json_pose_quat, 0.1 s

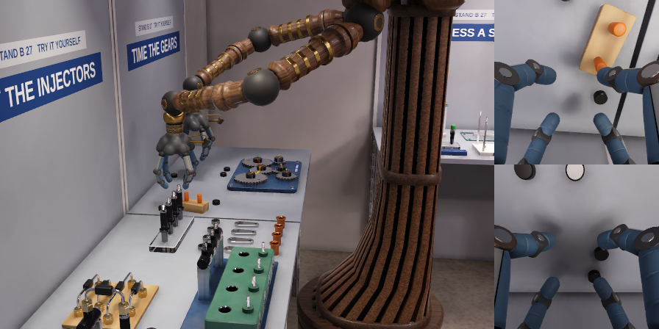R 732 -54 91, -1 0 -100, 70 71 -1, 78, tips 0 -49 179, 49 0 179, 0 49 179, -48 0 179. L 713 302 92, -1 -1 -100, -77 64 0, 78, tips 0 49 179, 49 0 179, 0 -49 179, -49 0 179. Base. Camera 163 2208 742, 15 -95 -29, -99 -15 0
{"right": {"position": [0.732, -0.054, 0.091], "rotation": [0.003, -0.378, -0.926, 0.002], "gripper": 0.078, "thumb": [0.000, -0.049, 0.179], "index": [0.049, 0.000, 0.179], "middle": [0.000, 0.049, 0.179], "ring": [-0.048, 0.000, 0.179]}, "left": {"position": [0.713, 0.302, 0.092], "rotation": [0.004, 0.425, -0.905, 0.002], "gripper": 0.078, "thumb": [0.000, 0.049, 0.179], "index": [0.049, 0.000, 0.179], "middle": [0.000, -0.049, 0.179], "ring": [-0.049, 0.000, 0.179]}, "base": [0.000, 0.000, 0.000]}

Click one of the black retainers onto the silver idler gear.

{"right": {"position": [0.753, -0.018, 0.090], "rotation": [-0.001, -0.379, -0.926, 0.001], "ring": [-0.049, 0.000, 0.179]}, "left": {"position": [0.746, 0.341, 0.089], "rotation": [0.000, 0.397, -0.918, 0.000], "gripper": 0.077, "ring": [-0.048, 0.000, 0.178]}}
